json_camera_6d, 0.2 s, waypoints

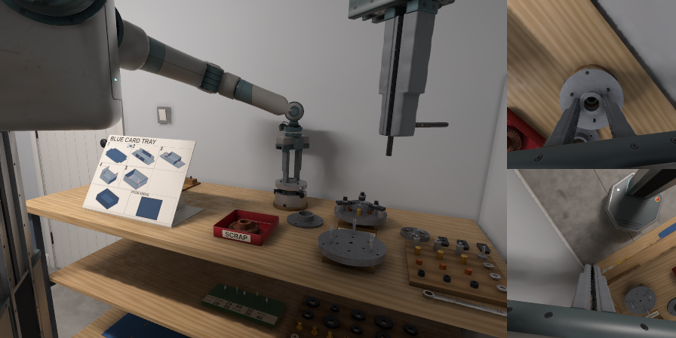R 155 -48 315, -1 98 21, -42 -20 89, 4. L 148 37 1141, -1 98 21, 85 -10 52, 44. Base. Camera 390, 1 -98 -21
{"right": {"position": [0.155, -0.048, 0.315], "rotation": [-0.909, 0.075, -0.410, -0.417, -0.197, 0.887], "gripper": 0.004}, "left": {"position": [0.148, 0.037, 1.141], "rotation": [-0.533, -0.186, 0.825, 0.846, -0.102, 0.523], "gripper": 0.044}, "base": [0.000, 0.000, 0.000]}

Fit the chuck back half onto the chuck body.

{"right": {"position": [0.155, -0.048, 0.315], "rotation": [-0.909, 0.076, -0.410, -0.417, -0.197, 0.887], "gripper": 0.000}, "left": {"position": [0.147, 0.045, 1.142], "rotation": [-0.541, -0.185, 0.821, 0.841, -0.103, 0.531], "gripper": 0.034}, "base": [0.000, 0.000, 0.000]}
